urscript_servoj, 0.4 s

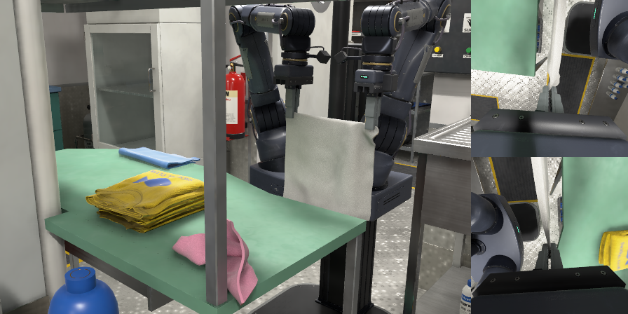R joints -42 29 18 84 -22 85 -27, 332 82 1060, 5 0 -100, 100 1 5, 4. L joints 35 -11 30 103 -15 82 -93, 330 302 1059, 5 0 -100, -100 -1 -5, 4. Torso joints 435. Base. Camera 1337 794 1267, -72 -65 -26, -67 74 0
servoj([-0.7395, 0.5109, 0.3185, 1.4587, -0.3781, 1.4890, -0.4643]) # right
rq_move(245) # right
servoj([0.6030, -0.1916, 0.5274, 1.8012, -0.2533, 1.4249, -1.6192]) # left
rq_move(246) # left
set_torso([0.435])
set_base([0.000, 0.000, 0.0000])

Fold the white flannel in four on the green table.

servoj([-0.7037, 0.5472, 0.3009, 1.5233, -0.4054, 1.3775, -0.4798]) # right
rq_move(255) # right
servoj([0.6030, -0.1194, 0.5305, 1.8639, -0.2990, 1.3024, -1.5727]) # left
rq_move(255) # left
